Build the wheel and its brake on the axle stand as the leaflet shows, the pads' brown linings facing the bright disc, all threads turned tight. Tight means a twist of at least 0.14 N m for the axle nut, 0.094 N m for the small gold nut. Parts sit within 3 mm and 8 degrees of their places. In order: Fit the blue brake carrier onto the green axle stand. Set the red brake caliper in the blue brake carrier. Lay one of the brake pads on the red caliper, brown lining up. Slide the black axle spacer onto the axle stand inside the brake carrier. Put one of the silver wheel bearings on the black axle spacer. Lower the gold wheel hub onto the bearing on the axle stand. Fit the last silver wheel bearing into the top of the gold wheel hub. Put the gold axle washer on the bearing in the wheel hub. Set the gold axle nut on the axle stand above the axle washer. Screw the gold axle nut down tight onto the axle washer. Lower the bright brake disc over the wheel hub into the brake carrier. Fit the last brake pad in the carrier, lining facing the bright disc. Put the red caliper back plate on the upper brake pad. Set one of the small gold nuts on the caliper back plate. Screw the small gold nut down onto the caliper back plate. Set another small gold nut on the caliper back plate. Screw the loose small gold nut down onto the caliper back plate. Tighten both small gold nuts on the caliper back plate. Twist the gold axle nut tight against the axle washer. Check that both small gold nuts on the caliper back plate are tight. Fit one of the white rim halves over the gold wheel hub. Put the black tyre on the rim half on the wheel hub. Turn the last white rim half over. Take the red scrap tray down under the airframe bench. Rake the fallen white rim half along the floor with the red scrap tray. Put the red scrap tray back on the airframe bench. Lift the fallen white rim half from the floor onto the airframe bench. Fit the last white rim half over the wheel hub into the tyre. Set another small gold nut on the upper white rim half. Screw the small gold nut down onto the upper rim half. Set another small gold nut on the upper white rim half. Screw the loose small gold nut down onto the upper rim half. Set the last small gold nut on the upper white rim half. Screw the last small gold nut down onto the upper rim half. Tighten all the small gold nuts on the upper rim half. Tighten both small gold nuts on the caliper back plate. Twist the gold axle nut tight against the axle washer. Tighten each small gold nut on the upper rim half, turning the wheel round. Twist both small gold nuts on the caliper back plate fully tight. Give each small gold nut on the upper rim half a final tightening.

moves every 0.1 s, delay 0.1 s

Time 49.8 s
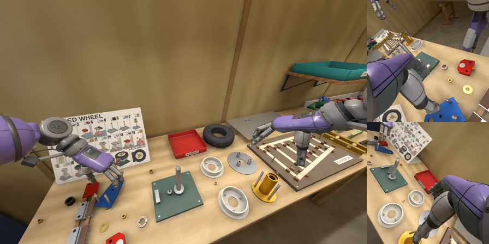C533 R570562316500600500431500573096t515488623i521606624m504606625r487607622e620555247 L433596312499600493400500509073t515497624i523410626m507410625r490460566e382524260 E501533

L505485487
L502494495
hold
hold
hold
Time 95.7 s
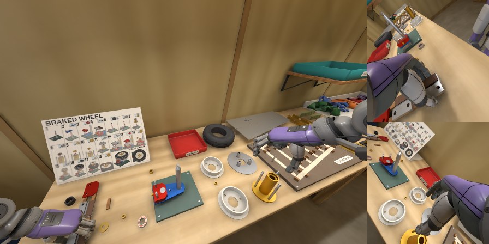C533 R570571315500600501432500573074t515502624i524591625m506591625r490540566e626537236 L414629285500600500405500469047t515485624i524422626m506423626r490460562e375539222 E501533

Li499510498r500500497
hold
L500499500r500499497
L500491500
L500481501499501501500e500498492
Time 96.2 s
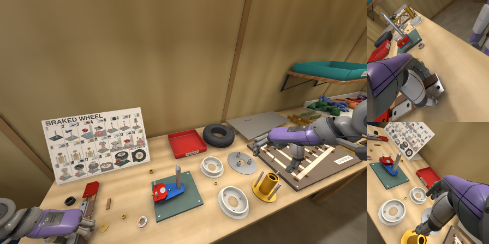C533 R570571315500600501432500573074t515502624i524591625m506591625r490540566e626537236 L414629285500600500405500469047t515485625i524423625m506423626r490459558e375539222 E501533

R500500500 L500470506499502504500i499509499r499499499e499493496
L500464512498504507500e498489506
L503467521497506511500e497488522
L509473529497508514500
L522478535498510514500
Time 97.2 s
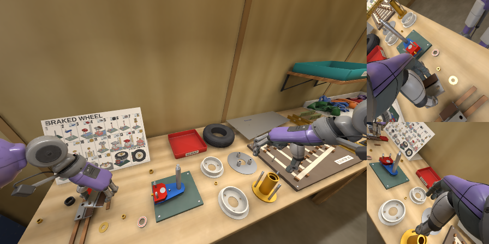C533 R570571315501600501432500573074t515502624i524591625m506591625r490540566e626537236 L431605306471596499405472489047t515485625i524423626m506423626r489458556e379530251 E501533

L552492515502500495500
L552491512502498493500
L553489510502495491500
L551489508501493489500
L547488507500490487500e513498517
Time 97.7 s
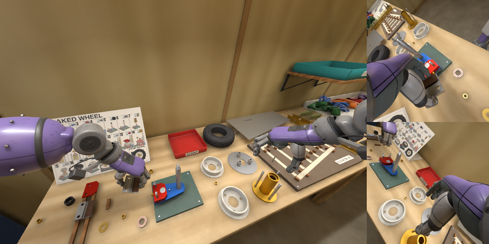C533 R570571315501600501432500573074t515502624i524591625m506591625r490540566e626536236 L459600314479598503403480486047t515485625i524423626m506423626r489458556e388526270 E501533

L541490506499489486500e511499513
L530502504499490488500
L517518502499494493500
L506524501500497496500
L501523500
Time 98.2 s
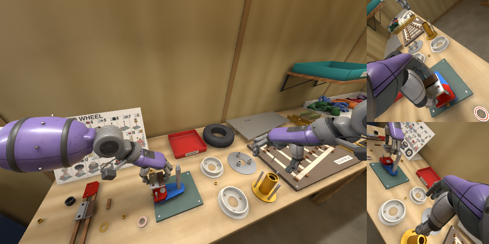C533 R570572315500600501432500573074t515502624i524591625m506591625r490540566e626537236 L478600317498600499404498471047t515485625i524423626m506423626r489458556e394528278 E501533

L499515500
hold
hold
hold
L500502499501500501500
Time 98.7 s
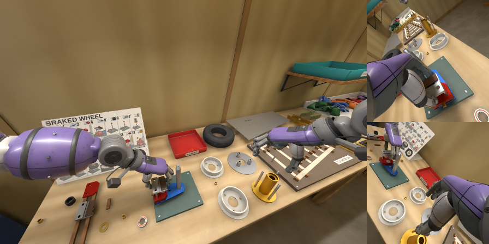C533 R570572315500600501432500573074t515502624i524591625m506591625r490540566e626537236 L479607317500600500405500470047t515485625i524423626m506423626r489458556e395532278 E501533

L501505499502500501500
L501506499
L500505499
hold
L500501500
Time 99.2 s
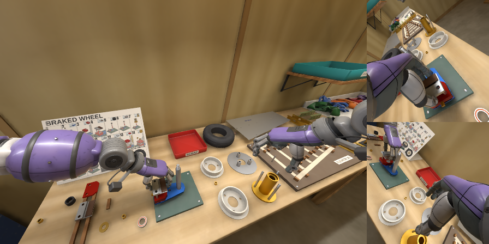C533 R570572315500600501432500573074t515502624i524591625m506591625r490540566e626537236 L479609317499600501405500470047t515485625i524423626m506423626r489458556e395533279 E501533

hold
hold
L500506500
L499512500t500481497r500499500
L499516500e504505504
L500515500
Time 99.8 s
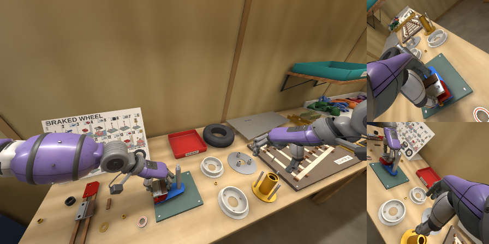C533 R570572315500600501432500573074t515502624i524591625m506591625r490540566e626537236 L479613317499600501405500470047t515485625i524423626m506423626r489457556e395534279 E501533

L500512500
L500509500
hold
hold
hold
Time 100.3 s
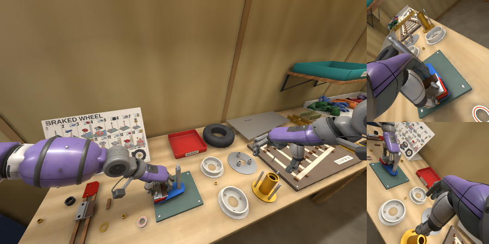C533 R570571315500600501432500573074t515502624i524591625m506591625r490540566e626537236 L479617317499600501405500470047t514485625i524423626m506423626r489457556e397536280 E501533

Lt501486498i499507499m501507498
Lt500495500i500502500m500503500
Lt500501500i500499500m500499500
Lt500501500i500499500m499499500
Lt500501500i500498500m500498500
L500500500t500502500i500498500m500498500
Lt500505500i500495500m500494500r500501501
Li500494500m500494500r500501505
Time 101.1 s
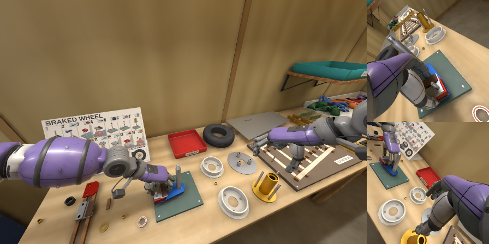C533 R570571315500600501432500573074t515502624i524591625m506591625r490540566e626537236 L479617317499600501405500470052t514488625i524420626m506420626r489457556e397536280 E501533

Lt501503500r501503506
Lr501502507
hold
Lr500500503
hold
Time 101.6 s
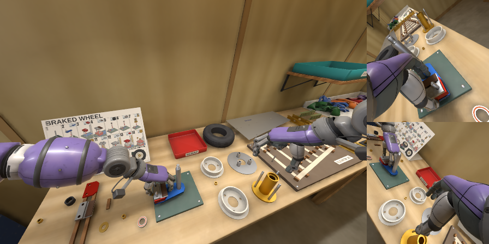C533 R570571315500600501432500573074t515502624i524591625m506591625r490540566e626537236 L479617317499600501405500470063t515492625i524415626m506415626r490460564e397536280 E501533

hold
L500492500r500500501
L500482500
L500471500
L500465500
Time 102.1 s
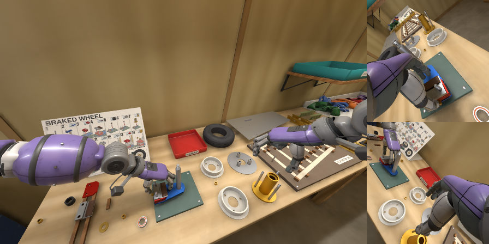C533 R570571315500600501432500573074t515502624i524591625m506591625r490540566e626537236 L479612317499600501405500470063t515492625i524415626m506415626r490460566e396534279 E501533

L500461500e495481494
L501460500e496480495
L500459500499500500500e496482494
L500459500e496484494
L500463500e496486494
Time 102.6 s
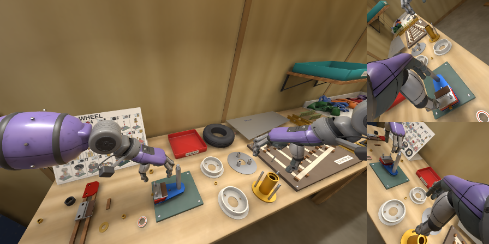C533 R570571315500600501432500573074t515502624i524591625m506591625r490540566e626537236 L478592317499600501405500470063t515492625i524415626m506415626r490460566e393526276 E501533

L500469500e498490496
L500480500e499491497
L500494500e501496500
hold
hold
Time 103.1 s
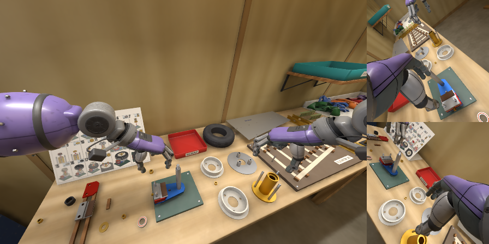C533 R570571315500600501432500573074t515502624i524591625m506591625r490540566e626537236 L479581316499600501405500470063t515492625i524415626m506415626r490460566e392520274 E501533

Lm500500499
Lt500502500i499497500m500505498
Lt500508500i497490500m499519489
Lt500515500i494485500m499538469
Lt500517499i494486499m500534461
Lt500512498i495491498m501518464
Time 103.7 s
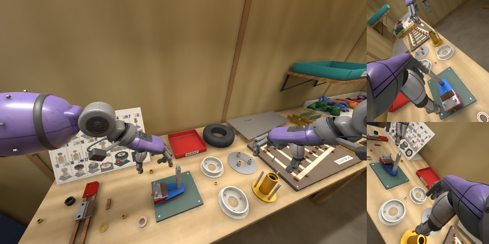C533 R570571315500600501432500573074t515502624i524591625m506591625r490540566e626537236 L479581316499600501405499470066t515504625i519401626m505447603r490460566e392520274 E501533

hold
hold
Lm500500497
hold
Le497511499
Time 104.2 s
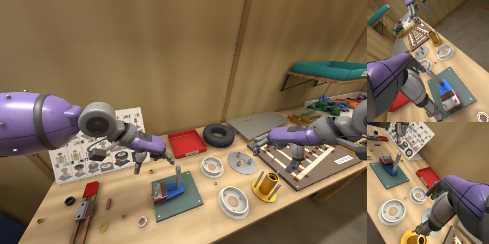C533 R570571315500600501432500573074t515502624i524591625m506591625r490540566e626537236 L479581316499600501405499470072t515512623i515395624m506456575r490460566e392520274 E501533

L501500500e497521500
Le499525501
Le498524499
Le499524499
Le500525499
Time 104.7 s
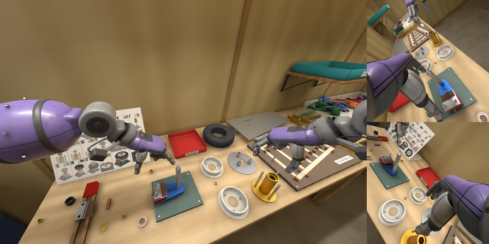C533 R570571315500600501432500573074t515502624i524591625m506591625r490540566e626537236 L479581317499600501405500470072t515513623i515395624m506456574r490460566e391530275 E501533

Le500524499
Le502524499
Le504526500
Le505527500
L500501500e506527500
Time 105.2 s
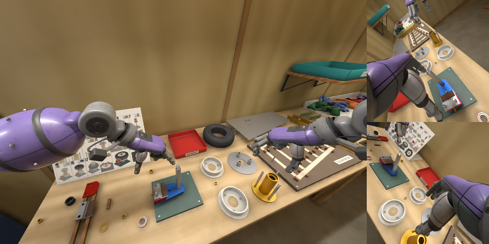C533 R570571315500600501432500573074t515502624i524591625m506591625r490540566e626537236 L479581317499600501405500470072t515513623i515395624m506456574r490460566e392542274 E501533

Le505519499
L500500500
hold
hold
hold
